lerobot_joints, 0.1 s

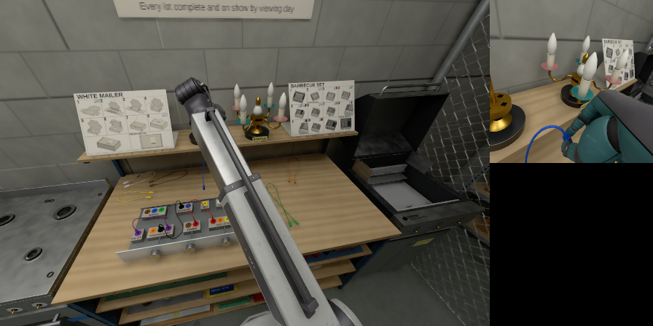R joints -18 120 192 -33 -88 79, 743 132 500, 39 19 -90, 48 -88 2, 0, tips 13 41 122, 16 63 122, 7 34 72, -8 29 64, -17 31 57. Torso joints 692. Base. Camera 38 152 825, 77 -18 -61, -23 -97 0
{"j1.pos": -18.3, "j2.pos": 120.3, "j3.pos": 191.8, "j4.pos": -33.0, "j5.pos": -87.9, "j6.pos": 79.5, "grip.pos": 0, "thumb_x.pos": 12.5, "thumb_y.pos": 41.2, "thumb_z.pos": 122.2, "index_x.pos": 15.7, "index_y.pos": 62.8, "index_z.pos": 122.3, "middle_x.pos": 6.8, "middle_y.pos": 33.7, "middle_z.pos": 71.7, "ring_x.pos": -8.0, "ring_y.pos": 28.7, "ring_z.pos": 64.1, "little_x.pos": -17.1, "little_y.pos": 30.9, "little_z.pos": 56.7, "t1.pos": 692.4, "forward.pos": 0.0, "left.pos": 0.0, "turn_left.pos": 0.0}

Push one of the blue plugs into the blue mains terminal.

{"j1.pos": -18.1, "j2.pos": 122.9, "j3.pos": 203.5, "j4.pos": -32.2, "j5.pos": -88.7, "j6.pos": 81.3, "grip.pos": 0, "thumb_x.pos": 13.8, "thumb_y.pos": 51.6, "thumb_z.pos": 118.5, "index_x.pos": 16.9, "index_y.pos": 54.2, "index_z.pos": 120.4, "middle_x.pos": 6.8, "middle_y.pos": 33.2, "middle_z.pos": 70.6, "ring_x.pos": -8.6, "ring_y.pos": 29.0, "ring_z.pos": 62.7, "little_x.pos": -16.2, "little_y.pos": 31.0, "little_z.pos": 57.2, "t1.pos": 692.3, "forward.pos": 0.0, "left.pos": -0.1, "turn_left.pos": 0.0}
